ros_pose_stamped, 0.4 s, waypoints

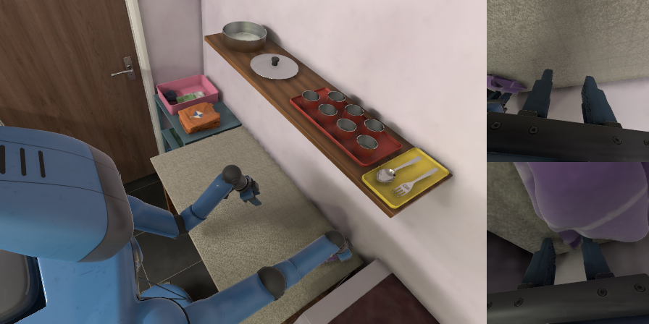R 841 -234 20, 53 -14 -84, 26 97 0, 36. L 612 129 145, 50 -17 -85, 46 88 9, 40. Base. Camera 127 -370 1147, 41 52 -75, 83 -55 7
right_pose: {position: {x: 0.8410, y: -0.2336, z: 0.0199}, orientation: {x: 0.124, y: 0.951, z: -0.039, w: 0.282}}
right_gripper: {position: 0.0361}
left_pose: {position: {x: 0.6125, y: 0.1294, z: 0.1451}, orientation: {x: 0.240, y: 0.931, z: -0.022, w: 0.275}}
left_gripper: {position: 0.0404}
base: {forward: 0.0000, left: 0.0000, turn_left: 0.000}

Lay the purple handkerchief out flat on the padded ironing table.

right_pose: {position: {x: 0.8419, y: -0.2301, z: 0.0151}, orientation: {x: 0.124, y: 0.951, z: -0.038, w: 0.281}}
right_gripper: {position: 0.0259}
left_pose: {position: {x: 0.6126, y: 0.1293, z: 0.1449}, orientation: {x: 0.240, y: 0.931, z: -0.022, w: 0.275}}
base: {forward: -0.0001, left: 0.0000, turn_left: 0.000}
